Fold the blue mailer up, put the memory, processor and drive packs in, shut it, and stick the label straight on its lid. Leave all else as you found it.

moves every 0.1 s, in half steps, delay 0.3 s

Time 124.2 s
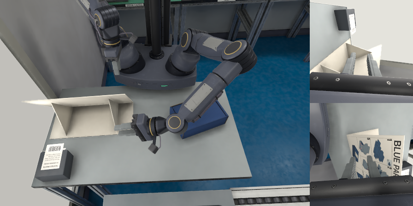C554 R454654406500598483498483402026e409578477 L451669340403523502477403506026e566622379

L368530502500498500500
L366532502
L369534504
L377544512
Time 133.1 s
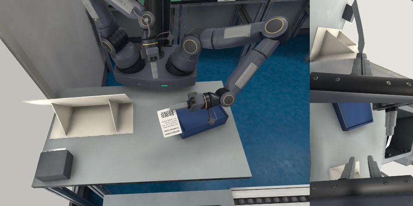C554 R502661402514581442515441421029e432570455 L514671370402504480504407463000e614617423

R622520484465484495500 L595514562520490511500
R595528469476488494500 L588514559519490509500
R559534456486494495500 L571512550517492508500
R524524465 L541506531510496506500
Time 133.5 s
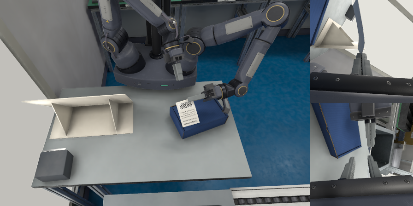C554 R529666399524564427520423439029e460572449 L535674382404499472515414451000e616612439

R506508484
hold
L498500501
hold
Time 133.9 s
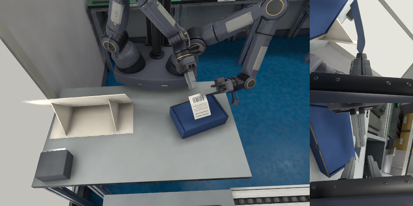C554 R537671393527559424520419444029e471576445 L545675389405497468521419445000e616610446

hold
R496498501
R494498502 L496500499
hold
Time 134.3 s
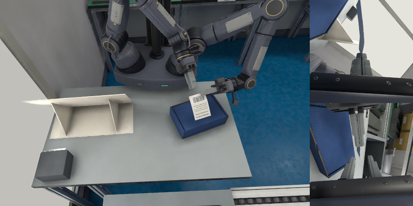C554 R537671393527559424520419444029e471576445 L545675389405497468520419445000e616610445

hold
R498498501
hold
R500508494
